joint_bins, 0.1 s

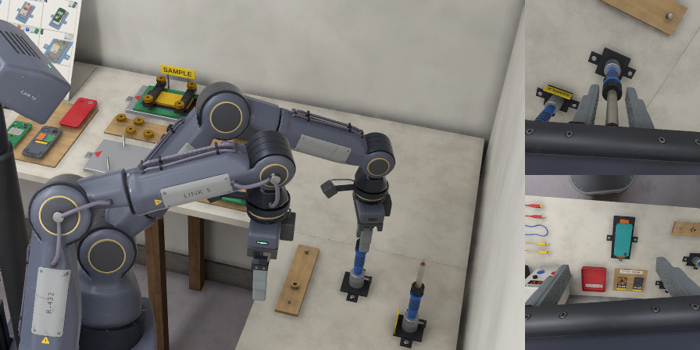R joints 94 -50 100 68 30 103 16, 375 49 1163, 0 0 -100, 0 100 0, 110. L joints 15 37 0 67 -20 71 1, 554 388 937, 0 0 -100, -16 99 0, 34. Torso joints 475. Base. Camera 452 -968 2181, -7 78 -63, 99 12 4

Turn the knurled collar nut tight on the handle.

128 128 128 128 128 128 128 255 125 128 124 128 130 128 169 78 128 128 128 128
